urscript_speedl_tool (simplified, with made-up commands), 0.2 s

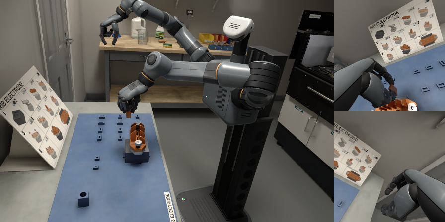R -258 274 1238, 1 100 0, -100 1 -3, 11, tips 17 27 123, 25 66 125, 6 44 75, -13 40 66. L -109 449 864, 1 99 15, 91 -7 42, 4, tips 16 -33 123, 25 -61 124, 6 -45 64, -13 -42 57. Base. Camera 650, 4 45 89, 100 -9 0

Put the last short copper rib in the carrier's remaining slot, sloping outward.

right: speedl(in_tool([0.000, 0.000, 0.000, 0.00, 0.00, 0.00]), a=5)
right: rq_move(223)
right: set_thumb([0.000, 0.000, 0.000])
right: set_index([0.000, 0.000, 0.000])
right: set_middle([0.000, 0.000, 0.000])
right: set_ring([0.000, 0.000, 0.000])
left: speedl(in_tool([-0.202, -0.016, -0.072, 0.00, 0.00, 0.00]), a=5)
left: rq_move(255)
left: set_thumb([0.000, 0.000, 0.000])
left: set_index([0.000, 0.000, 0.000])
left: set_middle([0.000, 0.000, 0.000])
left: set_ring([0.000, 0.000, 0.000])
set_base([0.000, 0.000, 0.00])
